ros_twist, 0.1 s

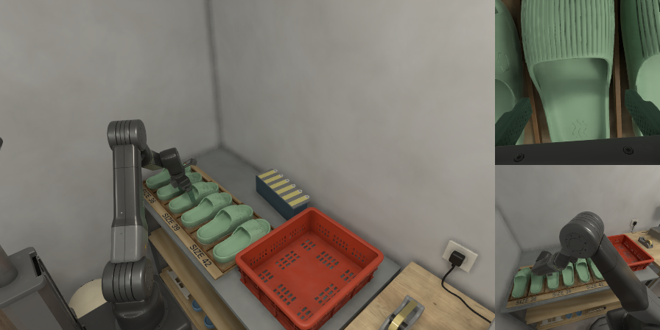R 476 432 76, 19 0 -98, 0 -100 0, 105. Base. Camera -20 -688 1034, 51 65 -56, 78 -63 -3

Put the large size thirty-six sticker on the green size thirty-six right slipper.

twist: {linear: {x: 0.078, y: -0.069, z: 0.140}, angular: {x: -0.01, y: -0.20, z: 0.61}}
gripper: {position: 0.105}
cmd_vel: {linear: {x: 0.000, y: 0.000}, angular: {z: 0.00}}
